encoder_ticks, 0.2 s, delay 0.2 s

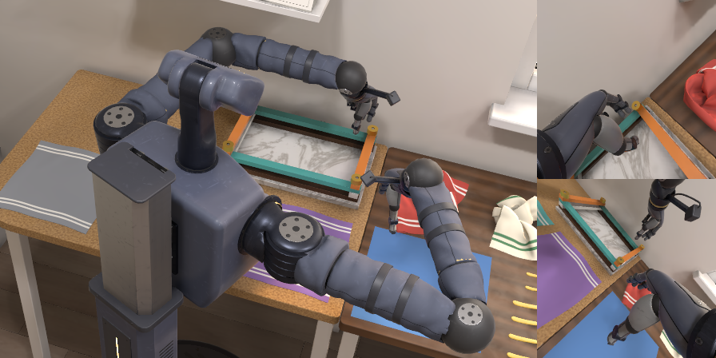R joints 92 83 -78 133 -86 63 -170, 405 -245 931, 0 0 -100, 74 67 0, 96, tips 15 -12 123, 21 106 124, 4 106 125, -13 107 122, -28 104 102. L joints 98 9 -91 81 60 -87 84, 617 -28 923, 0 0 -100, -98 -19 0, 45, tips 15 -17 124, 24 -77 126, 6 -77 125, -10 -40 66, -21 -39 60. Torso joints 564. Base. Camera -755 -732 2144, 59 42 -69, 63 -77 8
3093,2990,1159,3561,1064,2769,115,96,15,-12,123,21,106,124,4,106,125,-13,107,122,-28,104,102,3158,2148,1013,2966,2735,1061,2999,45,15,-17,124,24,-77,126,6,-77,125,-10,-40,66,-21,-39,60,564,0,0,2048

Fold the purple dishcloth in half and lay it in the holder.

3097,2997,1163,3572,1065,2771,120,96,15,-12,123,21,106,124,4,106,125,-13,107,122,-28,104,102,3161,2153,1016,2981,2736,1054,3006,46,15,-16,124,24,-77,126,7,-77,126,-10,-40,65,-21,-39,60,564,-19,0,2062
